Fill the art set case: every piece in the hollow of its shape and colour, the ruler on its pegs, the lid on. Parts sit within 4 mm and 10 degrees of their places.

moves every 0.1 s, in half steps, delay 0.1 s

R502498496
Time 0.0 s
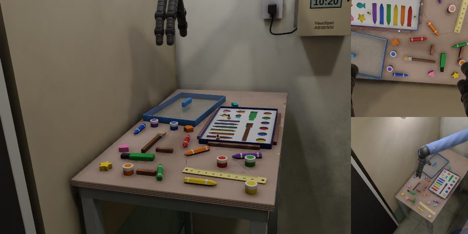C519 R502524521499600499471499404152t500408677i515590678m485590678e603419567

R502498496
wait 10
Re495500504
Re494498505
Re492496506
Re492496509
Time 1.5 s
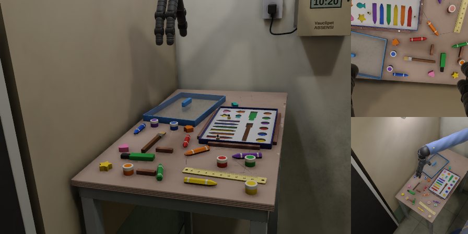C519 R502524521500600499471499404152t500408677i515590678m485590678e602418567

Re492494509
R502498499e492492509
Re489490509
R502498496e487488510
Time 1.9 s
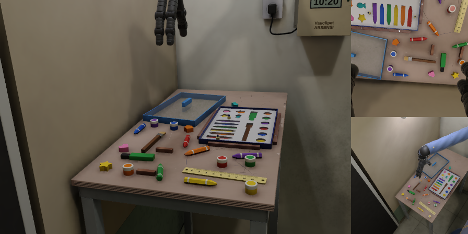C519 R502524521500600499471499404152t500408677i515590678m485590678e601415569

Re487488510
Re489488511
Re489486511
R503498498e486484511
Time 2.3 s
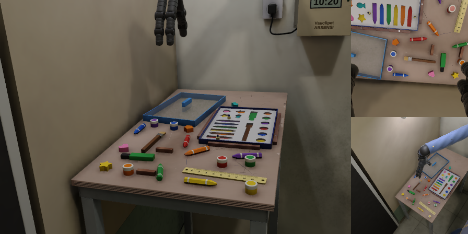C519 R502524521500600499471499404152t500408677i515590678m485590678e598411570

Re486484511
Re486484511
Re486484511
Re486484511
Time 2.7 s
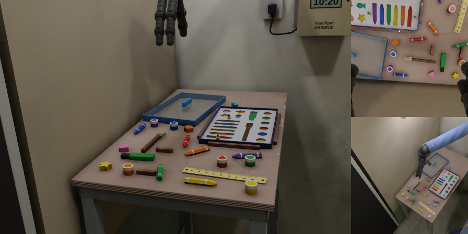C519 R502524521500600500471499404152t500408677i515590678m485590678e596406572

Re486484511
Re485486510
Re485486510
Re486484508
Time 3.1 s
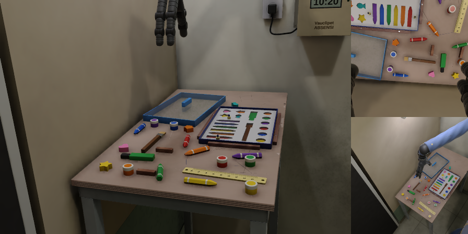C519 R502524521500600500471499404152t500408677i515590678m485590678e593402574

Re486486508
Re486488508
Re486486508
Re486484508
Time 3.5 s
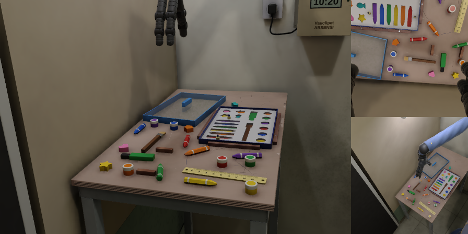C519 R502524521500600499471499404152t500408677i515590678m485590678e591398575

Re485484507
Re485486507
Re485486507
R503496498e487486506
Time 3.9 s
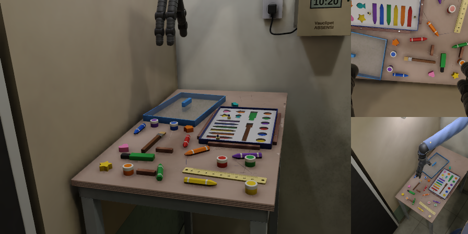C519 R502524521500600499471499404152t500408677i515590678m485590678e587393576

Re487486506
Re487488506
Re488490504
R502496496e491494505
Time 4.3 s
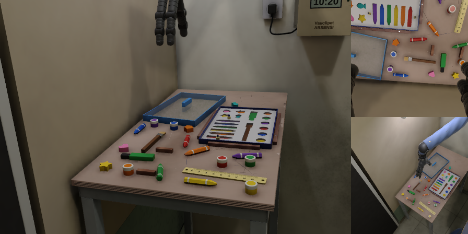C519 R502524521500600499471499404152t500408677i515590678m485590678e585390576

Re492496503
Re494496502
Re494498502
hold
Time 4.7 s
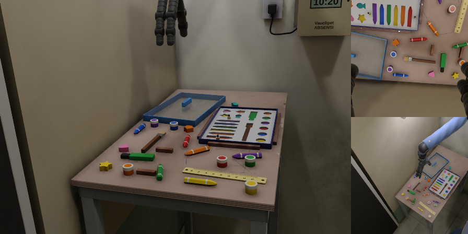C519 R502524521500600499471499404152t500408677i515590678m485590678e583387576

Re495500504
hold
hold
hold
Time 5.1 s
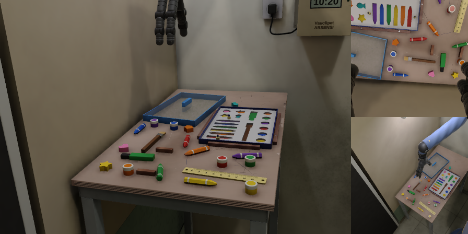C519 R502524521499600499471499404152t500408677i515590678m485590678e582387577

hold
hold
B500501500
B499508500
B496520500
